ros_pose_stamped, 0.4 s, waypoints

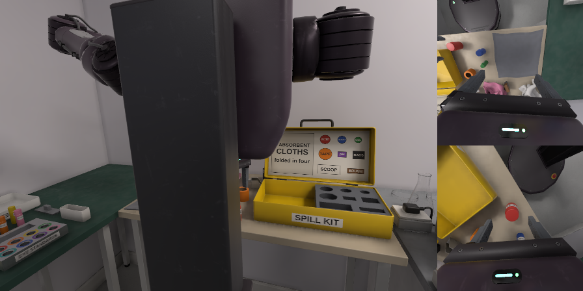R 334 29 126, 0 -1 -100, -82 58 0, 79. L 419 313 311, 0 0 -100, 26 97 0, 110. Base. Camera -410 -133 450, 94 27 -22, 27 -96 -5
right_pose: {position: {x: 0.3341, y: 0.0288, z: 0.1259}, orientation: {x: 0.460, y: -0.888, z: 0.002, w: 0.003}}
right_gripper: {position: 0.0789}
left_pose: {position: {x: 0.4189, y: 0.3126, z: 0.3112}, orientation: {x: 0.129, y: 0.992, z: 0.000, w: 0.000}}
left_gripper: {position: 0.1100}
base: {forward: 0.0000, left: 0.0000, turn_left: 0.000}

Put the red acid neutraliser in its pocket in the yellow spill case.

right_pose: {position: {x: 0.3334, y: 0.0338, z: 0.0480}, orientation: {x: 0.460, y: -0.888, z: 0.003, w: 0.000}}
right_gripper: {position: 0.0720}
left_pose: {position: {x: 0.4190, y: 0.3124, z: 0.3112}, orientation: {x: 0.129, y: 0.992, z: 0.000, w: 0.000}}
